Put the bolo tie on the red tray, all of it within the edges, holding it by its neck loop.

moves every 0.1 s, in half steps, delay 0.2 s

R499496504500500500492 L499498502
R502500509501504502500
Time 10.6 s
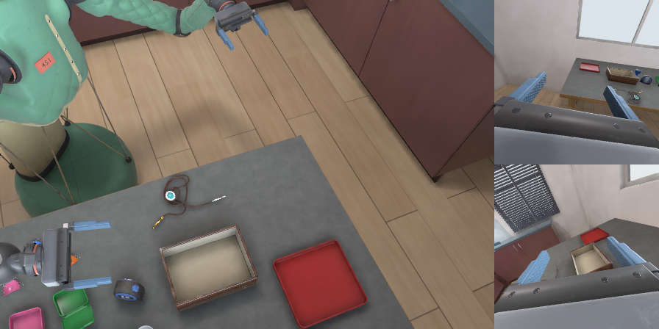C558 R441728336598507516515513402110e262712339 L518732509548507413413512453110e450821631

R509504519502508507484
R516508532506514510500
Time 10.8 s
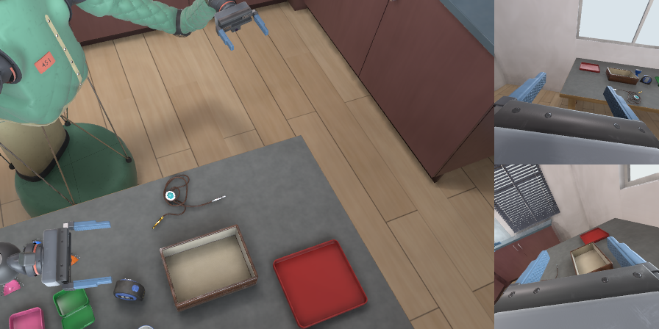C558 R441728336598507516515514402103e262712339 L518732509548507413413512453110e450821631

R521512543508518515500
R524516548508522517491
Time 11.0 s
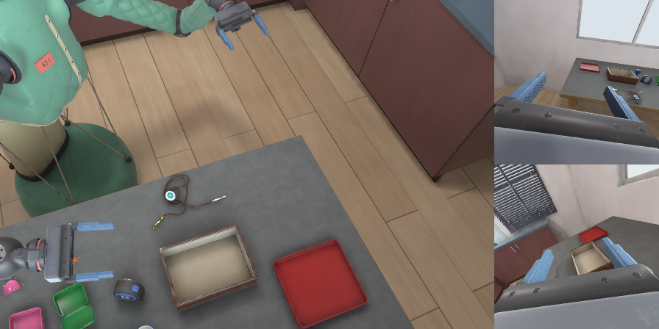C558 R443729338599510513511515402094e263710338 L518732509548507413413512453110e450821631

R528520556509524519500e551474481
R530524563511526520492
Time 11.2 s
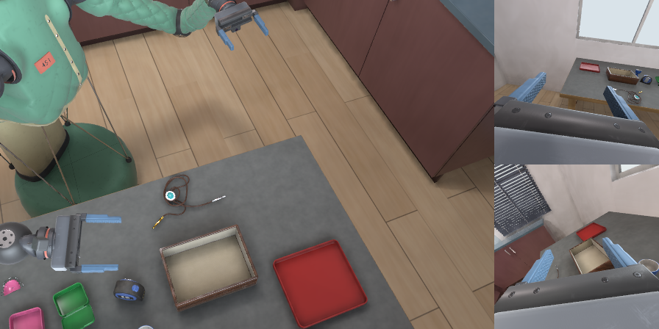C558 R445731343599515506503519402085e265707338 L518732509548507413413512453110e450821631

R530526563510528522500
R527524560510526522492 L497496503
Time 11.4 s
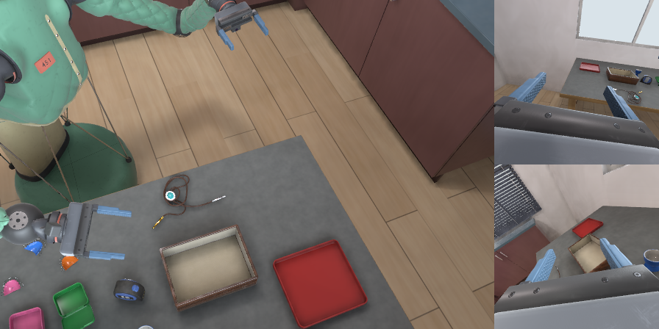C558 R449734349597523497492522403077e270703336 L518732509548507413413512453110e450821631

R518518547508520515500
R510510530506512510500
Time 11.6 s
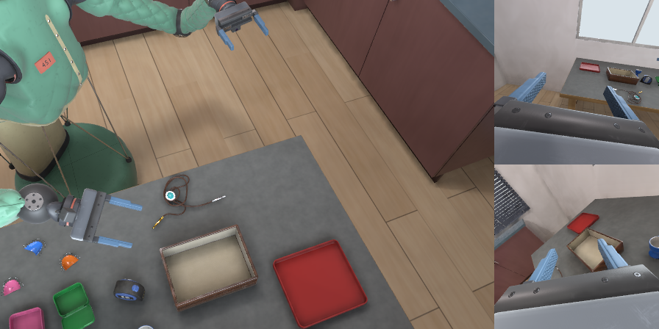C558 R452737356594531488480525405069e277704333 L518732509548507413413512453110e451821631

R508506523504510507500
R507504521502510507500
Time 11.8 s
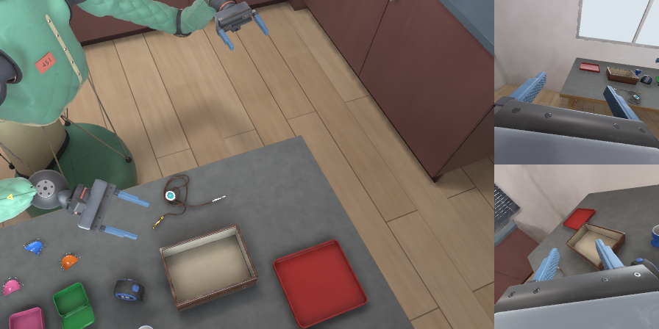C558 R454739359592535484474527407069e283710329 L518732509548507413413512453110e451821631

R507508521502510507500 L499498502
R507508521504508507491e571676478
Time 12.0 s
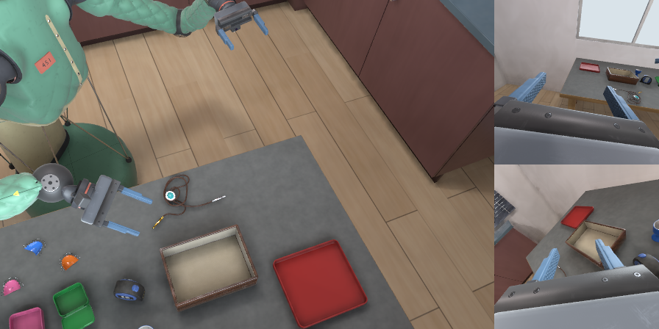C558 R455740362590539480468527409069e287717327 L518732509548507413413512453110e451821631

R509512526506510508500e594680489
R512512532506514510500e613662497
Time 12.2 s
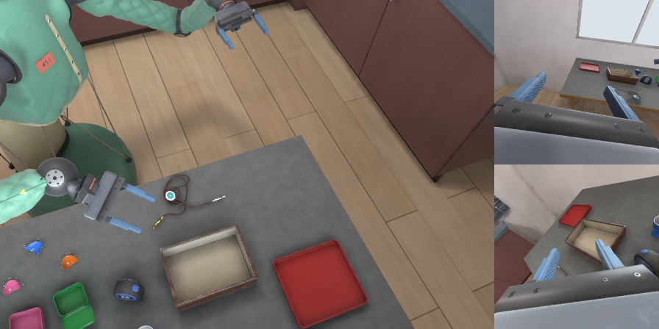C558 R456741364588541478464527411069e293730324 L518732509548507413413512453110e451821631

R514514537505516512500e626636505
R518516540506518514500
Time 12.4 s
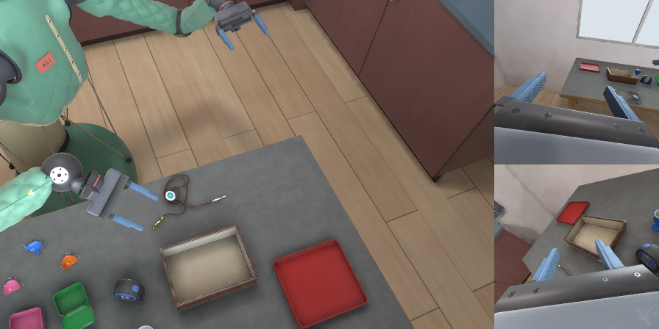C558 R457743366586545475460528413069e301747322 L518732509548507413413512453110e451821631

R521522550508522517500
R525526557509524519484 L498498501
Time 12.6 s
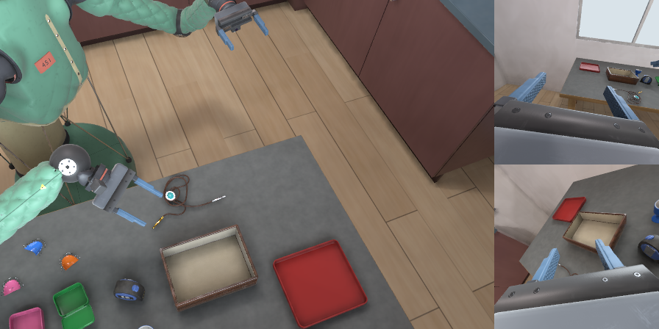C558 R458744369583548472455528415069e313761323 L518732509548507413413512453110e450821631

R528530562511526520500
R499504496499500502500 L496496501
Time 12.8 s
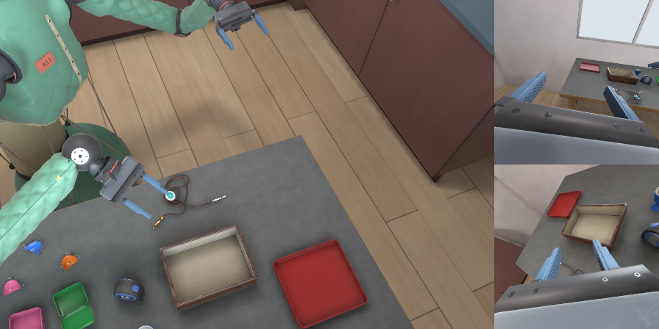C558 R461747375577555466446527420050e327771324 L518732509548507413413512453110e450820631

hold
hold
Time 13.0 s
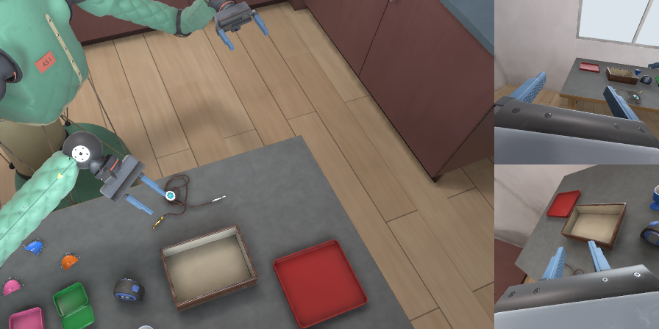C558 R461747374577555467446527420044e328771324 L518732509548507413413512453110e450821631

R498498499 L501498498
hold
